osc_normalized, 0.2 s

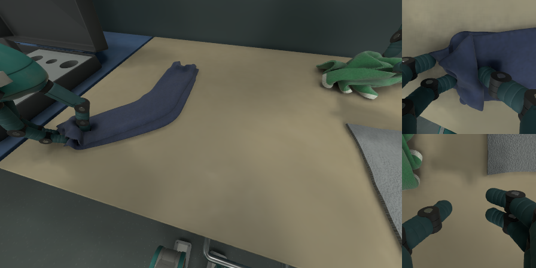R 474 -232 279, 0 0 -100, -100 -1 0, 34, tips 0 -26 145, 12 25 147, -12 25 147. L 270 300 170, 5 -6 -100, 62 -78 8, 32, tips 0 18 145, 12 -41 146, -12 -21 146. Base. Head 15 54. Camera 178 18 374, 57 15 -81, 26 -97 0

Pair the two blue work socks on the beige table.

[0.000, 0.000, 0.000, 0.000, 0.000, 0.000, 0.46, 0.000, 0.000, 0.000, 0.000, 0.000, 0.000, 0.000, 0.000, 0.000, 0.007, -0.014, -0.001, 0.000, 0.000, 0.000, 0.78, 0.000, -0.014, 0.000, 0.000, -0.007, -0.001, 0.000, 0.013, 0.000, 0.000, 0.000, 0.000, 0.000, 0.000]
